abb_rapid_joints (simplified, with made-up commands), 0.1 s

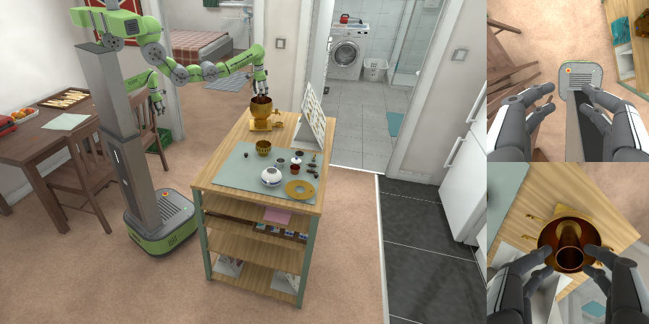R joints 25 38 37 34 132 131 44, 628 -452 1106, 9 -4 -99, 45 89 0, 48, tips 18 -32 147, 18 33 147, -18 32 147, -18 -32 147. L joints -22 -53 40 117 133 130 -115, 237 134 939, 0 0 -100, 0 -100 0, 40, tips 18 28 146, 18 -28 146, -18 -28 146, -18 28 146. Torso joints 841. Base. Camera -721 -1493 1794, 61 54 -58, 66 -76 -2
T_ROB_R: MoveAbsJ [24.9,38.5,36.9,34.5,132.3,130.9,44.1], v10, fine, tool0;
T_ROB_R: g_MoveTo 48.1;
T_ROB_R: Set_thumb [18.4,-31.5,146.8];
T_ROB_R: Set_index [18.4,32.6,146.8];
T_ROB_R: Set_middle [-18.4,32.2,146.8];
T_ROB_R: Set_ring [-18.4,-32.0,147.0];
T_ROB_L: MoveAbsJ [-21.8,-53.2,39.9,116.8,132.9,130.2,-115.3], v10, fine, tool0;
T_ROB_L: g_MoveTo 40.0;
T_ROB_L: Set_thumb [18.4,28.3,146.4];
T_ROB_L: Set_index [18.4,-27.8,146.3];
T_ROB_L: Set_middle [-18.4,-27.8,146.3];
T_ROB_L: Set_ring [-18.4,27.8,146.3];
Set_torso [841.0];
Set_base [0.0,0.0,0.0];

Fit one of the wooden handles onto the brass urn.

T_ROB_R: MoveAbsJ [26.9,29.7,46.6,37.1,127.7,138.6,39.6], v400, fine, tool0;
T_ROB_R: g_MoveTo 29.0;
T_ROB_R: Set_thumb [18.4,-22.9,145.8];
T_ROB_R: Set_index [18.4,22.4,145.8];
T_ROB_R: Set_middle [-18.4,22.0,145.8];
T_ROB_R: Set_ring [-18.4,-21.8,145.9];
T_ROB_L: MoveAbsJ [-21.9,-53.2,39.9,117.0,132.9,130.2,-115.1], v10, fine, tool0;
T_ROB_L: g_MoveTo 39.9;
T_ROB_L: Set_thumb [18.4,28.0,146.3];
T_ROB_L: Set_index [18.4,-27.5,146.3];
T_ROB_L: Set_middle [-18.4,-27.5,146.3];
T_ROB_L: Set_ring [-18.4,27.5,146.3];
